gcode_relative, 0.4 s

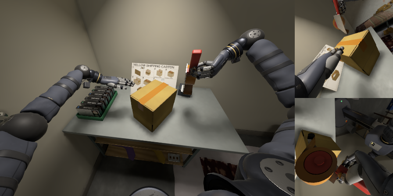R 480 -385 1182, 70 64 -31, -67 44 -60, 16, tips 17 28 125, 22 60 126, 6 57 123, -12 55 120, -27 56 109. L 654 -21 1008, -1 -28 -96, 5 96 -28, 30, tips 55 -104 74, 27 -144 97, 5 -153 102, -18 -145 98, -40 -125 83. Base. Head -19 41. Camera 129 -29 1399, 71 -24 -66, -33 -95 0

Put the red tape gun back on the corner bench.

T1 G91 G1 X18.0 Y-48.5 Z-94.2 A-12.9 B0.5 C10.2 S0.4
